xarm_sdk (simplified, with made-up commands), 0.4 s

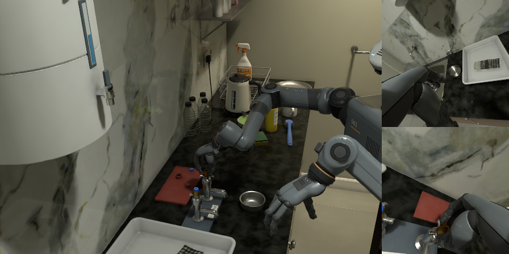R 626 -250 1014, 0 0 -100, 65 -76 0, 23, tips 17 27 123, 25 66 125, 6 68 124, -14 42 57. L 524 308 1207, 0 0 -100, -100 0 0, 96, tips 17 13 122, 29 -106 123, 6 -107 125, -18 -107 121. Base. Camera 890 1052 1895, -14 -88 -46, -98 19 -5
right.set_servo_cartesian([626.3, -249.6, 1014.1, -179.9, 0.2, 40.9])
right.set_gripper_position(208)
right.move_thumb(16.7, 26.6, 123.2)
right.move_index(25.2, 65.5, 124.6)
right.move_middle(5.6, 67.6, 124.2)
right.move_ring(-13.5, 42.5, 56.8)
left.set_servo_cartesian([523.7, 307.6, 1207.1, 179.9, 0.0, -90.0])
left.set_gripper_position(850)
left.move_thumb(16.9, 12.7, 121.9)
left.move_index(29.1, -106.0, 123.5)
left.move_middle(5.6, -106.9, 124.6)
left.move_ring(-18.0, -107.0, 121.0)
base.move(0.0, 0.0, 0.0)

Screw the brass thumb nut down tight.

right.set_servo_cartesian([620.8, -251.0, 1014.0, -179.9, 0.0, 91.5])
right.set_gripper_position(309)
right.move_thumb(16.7, 20.6, 123.2)
right.move_index(25.9, 72.0, 124.6)
right.move_middle(5.6, 72.4, 124.2)
right.move_ring(-13.2, 40.0, 66.6)
left.set_servo_cartesian([523.0, 307.0, 1207.5, 180.0, 0.0, -90.0])
